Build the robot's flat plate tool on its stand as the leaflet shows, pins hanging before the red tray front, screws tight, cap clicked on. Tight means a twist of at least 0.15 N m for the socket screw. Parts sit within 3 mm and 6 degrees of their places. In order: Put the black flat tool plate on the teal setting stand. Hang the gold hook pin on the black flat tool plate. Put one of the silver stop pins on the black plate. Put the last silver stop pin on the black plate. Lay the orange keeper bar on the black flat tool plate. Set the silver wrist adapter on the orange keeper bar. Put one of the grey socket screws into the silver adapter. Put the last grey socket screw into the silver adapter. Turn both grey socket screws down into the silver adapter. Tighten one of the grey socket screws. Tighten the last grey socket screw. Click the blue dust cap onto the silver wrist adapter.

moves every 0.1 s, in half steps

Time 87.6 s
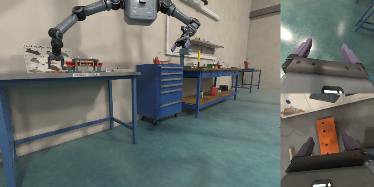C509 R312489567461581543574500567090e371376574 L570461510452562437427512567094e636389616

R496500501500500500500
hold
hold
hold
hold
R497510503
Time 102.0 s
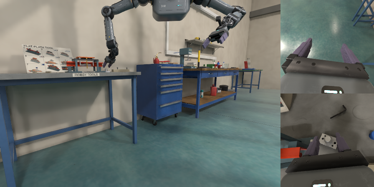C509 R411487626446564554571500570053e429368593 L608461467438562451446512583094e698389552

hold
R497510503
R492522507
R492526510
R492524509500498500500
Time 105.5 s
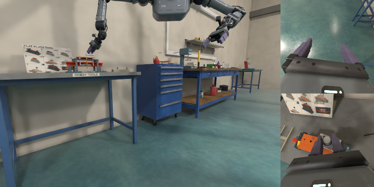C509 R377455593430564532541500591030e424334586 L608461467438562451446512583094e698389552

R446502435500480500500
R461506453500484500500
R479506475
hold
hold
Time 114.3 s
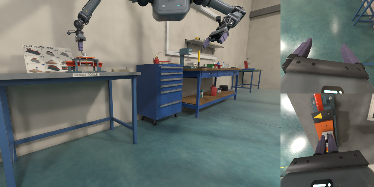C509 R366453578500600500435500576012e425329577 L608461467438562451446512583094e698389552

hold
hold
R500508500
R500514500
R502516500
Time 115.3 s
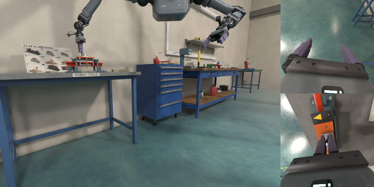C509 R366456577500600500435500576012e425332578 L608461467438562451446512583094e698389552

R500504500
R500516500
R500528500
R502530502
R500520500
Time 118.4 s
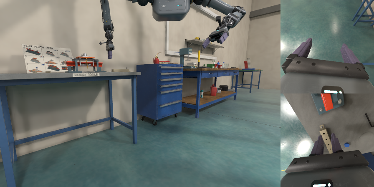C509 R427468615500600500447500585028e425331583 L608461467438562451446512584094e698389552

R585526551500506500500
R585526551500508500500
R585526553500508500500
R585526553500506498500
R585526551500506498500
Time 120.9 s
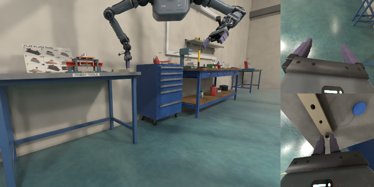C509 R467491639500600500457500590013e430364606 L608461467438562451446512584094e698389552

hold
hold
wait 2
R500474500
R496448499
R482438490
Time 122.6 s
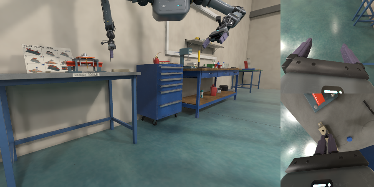C509 R426465615500600500463500593011e425328581 L608461467438562451446512583094e698389552

R414470451500504500500
R415470449500504500500
R414470451500506500500e507478475
R412470450e506482481
R415472449500504500500
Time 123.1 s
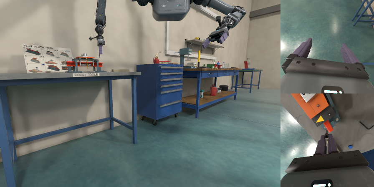C509 R402456601500600500467500594011e427320575 L608461467438562451446512583094e698389552

R415476449500504500500
R416482451500504502500
R429490458500504502500
R445496470
R471498483500502500500
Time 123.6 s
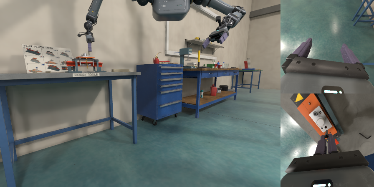C509 R382452589500600500470500596011e427321576 L608461467438562451446512584094e698389552

hold
hold
hold
R500508500
R500516500
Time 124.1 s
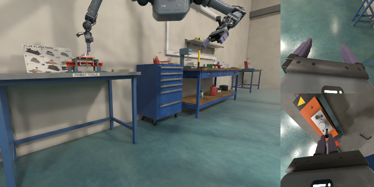C509 R381453589500600499471501596011e427322576 L608461467438562451446512584094e698389552

R500520502
R500518500
R500510500
hold
hold
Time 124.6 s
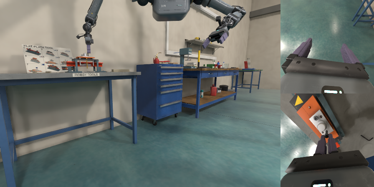C509 R381456589500600500471500596011e426324577 L608461467438562451446512584094e698389552

hold
R500516500
R500530500
R502530500
R500520498
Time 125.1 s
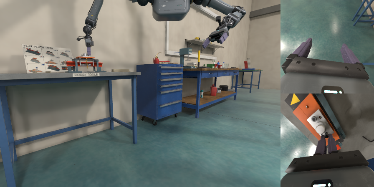C509 R381462589500600499471501596011e425328579 L608461467438562451446512583094e698389552

hold
R500502500
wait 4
R498500500
hold
hold
R498500500500500500514
R498500500500500500510
hold
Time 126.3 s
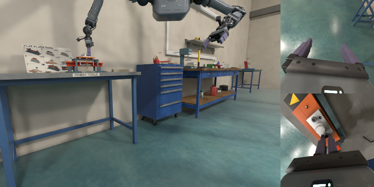C509 R381462589500600500471500596013e425329579 L608461467438562451446512584094e698389552

hold
hold
hold
R500488500
R500462500
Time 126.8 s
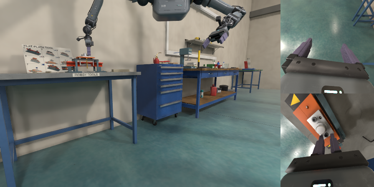C509 R381460589500600500471500596021e425328579 L608461467438562451446512584094e698389552

R497450497500506500540
R495456497500518500540
R495472497500526500540
R495486495500532500540
R493494496500536498540
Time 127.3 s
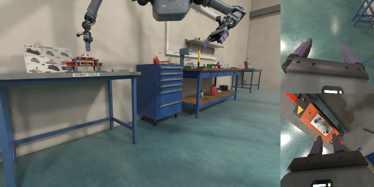C509 R379452588500600500493500600040e427321577 L608461467438562451446512584094e698389552

R491496494500536500540
R493496494500534500532
R493496494500534500500
R491496494500536500500
R491494494500536500500
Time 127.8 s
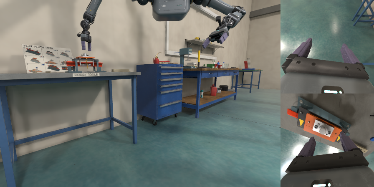C509 R377450586500600499526501596079e427320580 L608461467438562451446512584094e698389552

R493494494500534500500e500500500
R493496494500534500500
R493496494500534500500
R493496494500534500500
R491496496500536500500
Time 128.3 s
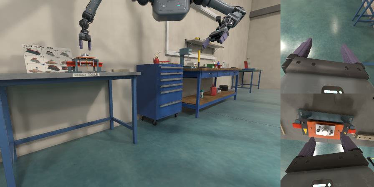C509 R375449584500600500557501582079e427320581 L608461467438562451446512583094e698389552

R491496494500536500500
R493512496500532500500
R495538497500526500500
R498552498500518500500
R498548498500508500500
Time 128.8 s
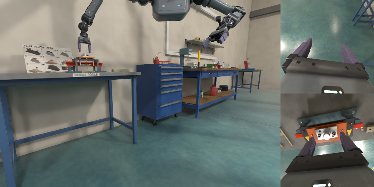C509 R374457584500600500575500566079e425326584 L608461467438562451446512583094e698389552

R498540498500502500500
R498534500
R500524500
hold
hold
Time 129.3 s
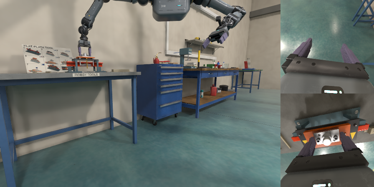C509 R373463583500600500575500566079e424333586 L608461467438562451446512583094e698389552

hold
hold
R483500504500500500494
R472502504
R495502485
R526500467
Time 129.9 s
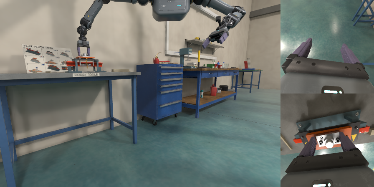C509 R371464584501600500575499566074e424335586 L608461467438562451446512584094e698389552

R534498475
R530498504
R503500535
R474500544
R466502525
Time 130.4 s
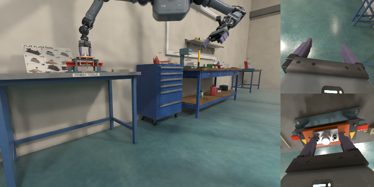C509 R373463585500600499575501566074e424333586 L608461466438561451446512583094e698389552

R472502496
R499500465
R526500456
R535498473
R530498504
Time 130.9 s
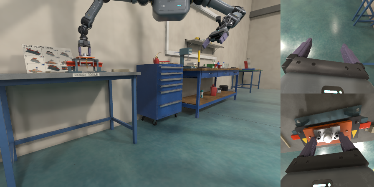C509 R375463581500600500575500566073e424333585 L608461467438562451446512583094e698389552

R503500535
R474500544
R465500527
R472502496
R499502465
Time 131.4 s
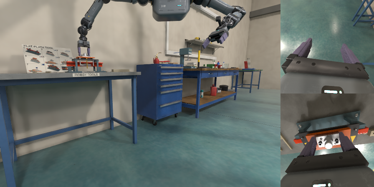C509 R370463585500600500575500566074e424336586 L608461467438562451446512584094e698389552

R526500456
R534498475
R529498506
R503500535
R474500544
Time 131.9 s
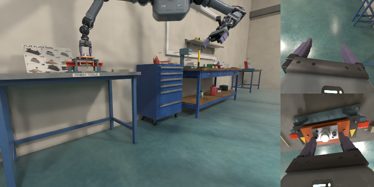C509 R375463582499600499575501566074e424332586 L608461466438561451446512583094e698389552

R465500527
R472502496
R499502465
R526500456
R534498475
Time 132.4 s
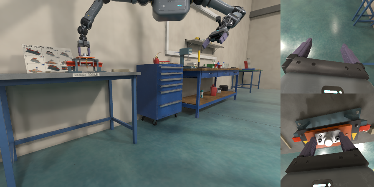C509 R373464582500600500575500566074e424334586 L608461467438562451446512584094e698389552

R529498506
R500498537
R474500544
R465500527
R472500496
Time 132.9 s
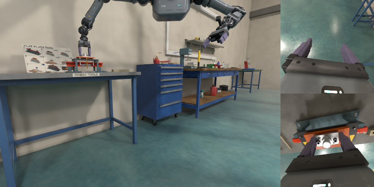C509 R371463586500600500575500566073e424335587 L608461467438562451446512584094e698389552

R499502465
R526500456
R534498475
R529498506
R502500537
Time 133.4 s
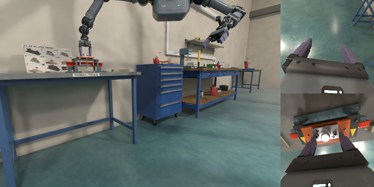C509 R376463581500600499575501566074e425332586 L608461466438561451446512583094e698389552

R474500544
R465500527
R472500496
R499502465
R526500456
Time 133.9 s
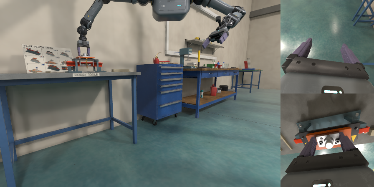C509 R371464584500600500575499566074e424335587 L608461467438562451446512584094e698389552

R534498475
R527498508
R500500537
R474500544
R465500527
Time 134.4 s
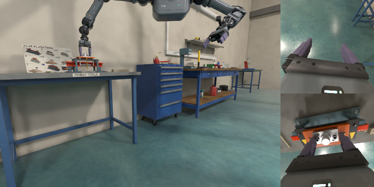C509 R373463585500600499575501566074e424333586 L608461466438561451446512583094e698389552

R472502496
R499502465
R526500456
R534498475
R529496506
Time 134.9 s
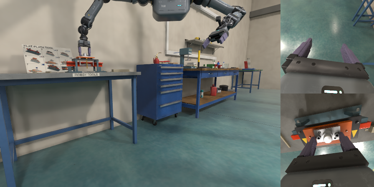C509 R375464580500600500575500566073e424333586 L608461467438562451446512583094e698389552

R503498535
R474500544
R472502533
R484502509
R495502497
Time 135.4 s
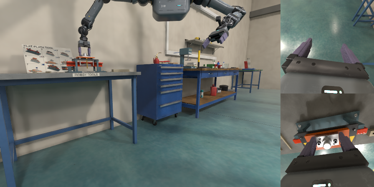C509 R371463586500600499575501566073e424335587 L608461467438562451446512584094e698389552

hold
hold
hold
R491500494
R486500487
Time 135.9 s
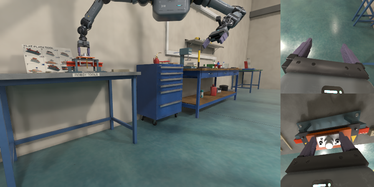C509 R370464585500600500575500566074e424335587 L608461467438562451446512584094e698389552

R506500471
R527498459
R535498473
R530498504
R503500535
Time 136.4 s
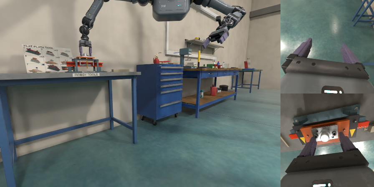C509 R376463582500600499575501566074e425332586 L608461466438561451446512583094e698389552

R474500544
R465500527
R472500496
R499500465
R526500456
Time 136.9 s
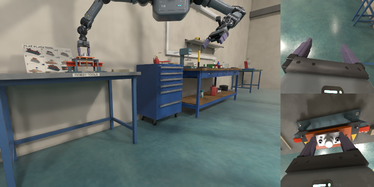C509 R372464583500600500575500566074e424335587 L608461467438562451446512584094e698389552

R534498475
R529498506e502478490
R501500535
R474502544
R465502527
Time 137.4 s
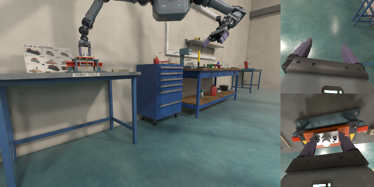C509 R372463586500600499575501566073e424333586 L608461466438561451446512583094e698389552

R472502496
R499500465
R526498456
R534498475
R529498506
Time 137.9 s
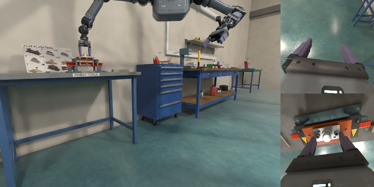C509 R376463581500600499575501566073e424333585 L608461466438561451446512583094e698390552

R503500535
R474500544
R465502527
R472502496
R499500465
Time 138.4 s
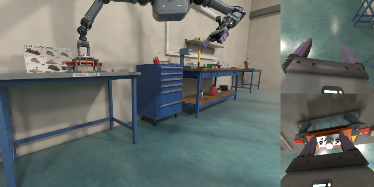C509 R370464585500600500575500566074e424336587 L608461467438562451446512584094e698389552

R526498456
R534498475
R529498506
R503500535
R474500544
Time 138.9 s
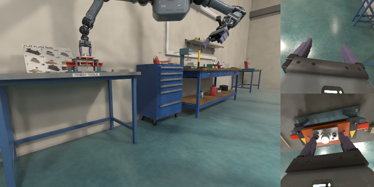C509 R374463583500600499575501566074e425332586 L608461466438561451446512583094e698390552

R465500527
R472500496
R499502465
R526500456
R534498475
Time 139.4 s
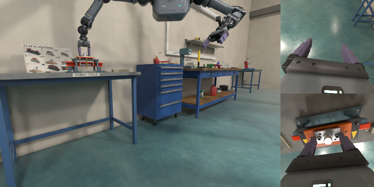C509 R374463581500600500575500566073e424334586 L608461467438562451446512584094e698390552

R527498506
R501500535
R474500544
R465500527
R475502495
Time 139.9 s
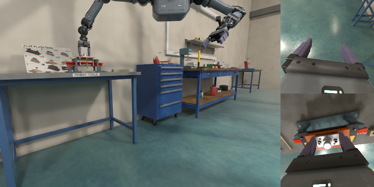C509 R371463586500600499575500566073e424335587 L608461467438562451446512584094e698389552

R499502465
R526500456
R534498475
R529498506
R503500535
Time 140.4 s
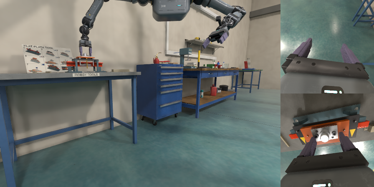C509 R376463582499600499575501566074e425332586 L608461466438561451446512583094e698390552

R474500544
R465500529
R472500496
R499502465
R526500456
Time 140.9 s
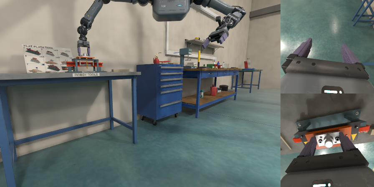C509 R372464583501600500575499566074e424335587 L608461467438562451446512584094e698389552

R534498477
R527498506
R501500535
R476500544
R472500533
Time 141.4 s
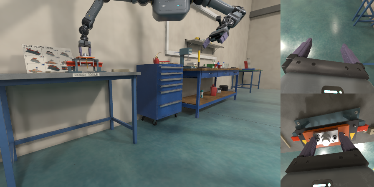C509 R373463585500600498575501567074e424333586 L608461466438561451446512583094e698389552

R481500512
R490500500
hold
hold
hold
R493500494
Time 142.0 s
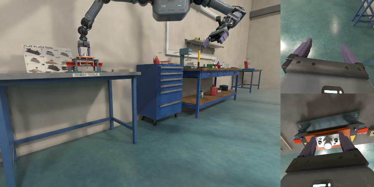C509 R371463586500600500575500566073e424335587 L608461467438562451446512584094e698389552

R489500485
R506500471
R525500458
R534498475
R530498504
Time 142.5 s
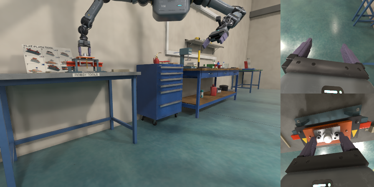C509 R375463580500600500575500566073e424333586 L608461467438562451446512583094e698390552

R503500535
R474502544
R466502525502502498500
R472502496
R499500465
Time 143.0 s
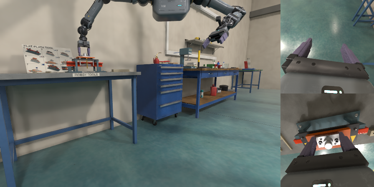C509 R370463585500600500576500566074e424336587 L608461467438562451446512584094e698389552

R526500456
R534498475
R529498506
R501500535
R474500545
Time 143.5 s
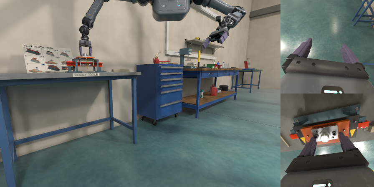C509 R375463582500600499575501566074e424332586 L608461466438561451446512583094e698390552

R474500533
R484500509
R492502498
hold
R498500500
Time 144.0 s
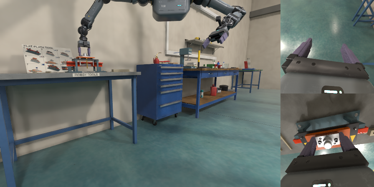C509 R371463586500600500576500566073e424335587 L608461467438562451446512584094e698389552

hold
R500500498
R508500490
R514496483
R511474488
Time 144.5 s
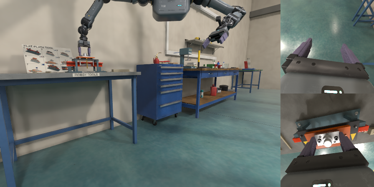C509 R373463584500600500576500566073e424334587 L608461467438562451446512583094e698390552

R503452497500502500465
R497452497500514500500
R495470495500524500500
R495488493500530500500
R495496493500534500500
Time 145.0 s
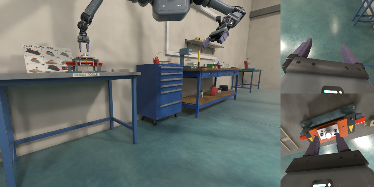C509 R372454582499600500585500553045e426326586 L608461467438562451446512584094e698390552

R493500492500536500500
R493502494500536498500
R493502492500536500500
R493500492500536500500
R493498492500536500500
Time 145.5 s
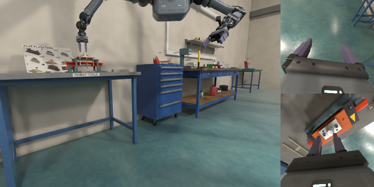C509 R371454580500600500598500521038e425327588 L608461467438562451446512584094e698389552

R491500492500536500500
R493500492500536500500
R495500493500534500500
R493500492500534500500
R493502492500536500500
